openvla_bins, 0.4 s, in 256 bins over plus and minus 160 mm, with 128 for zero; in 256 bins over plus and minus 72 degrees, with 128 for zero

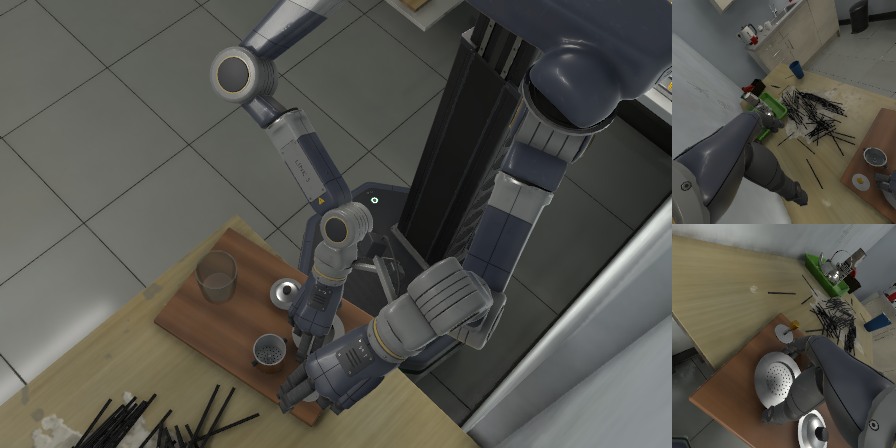R -30 193 1404, -9 46 88, -38 80 -45, 90, tips 15 -6 124, 24 98 125, 6 100 125, -10 40 66, -21 39 60. L -14 201 1021, -15 43 89, 86 -39 33, 96, tips 15 12 123, 23 -106 124, 6 -106 125, -10 -40 66, -22 -39 60. Base. Camera 1363, 9 -45 -89

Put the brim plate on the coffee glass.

128 128 127 128 128 128 197 128 132 129 128 126 128 128 128 129 128 128 125 128 128 126 128 128 128 128 128 128 255 128 128 128 128 128 128 128 128 128 128 128 128 128 128 128 128 128 128
